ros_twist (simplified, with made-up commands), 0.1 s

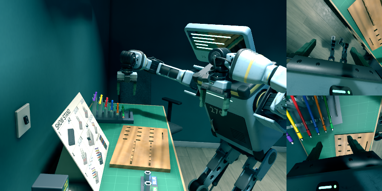R 477 -420 207, -4 -7 -100, -90 44 1, 80. L 398 169 289, 0 0 -100, 0 -100 0, 110. Base. Camera 1175 856 601, -52 -81 -27, -85 52 6

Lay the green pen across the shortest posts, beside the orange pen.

right_twist: {linear: {x: 0.014, y: 0.033, z: 0.023}, angular: {x: 0.00, y: 0.00, z: 0.00}}
right_gripper: {position: 0.080}
left_twist: {linear: {x: 0.000, y: 0.000, z: 0.000}, angular: {x: 0.00, y: 0.00, z: 0.00}}
left_gripper: {position: 0.110}
cmd_vel: {linear: {x: 0.000, y: 0.000}, angular: {z: 0.00}}
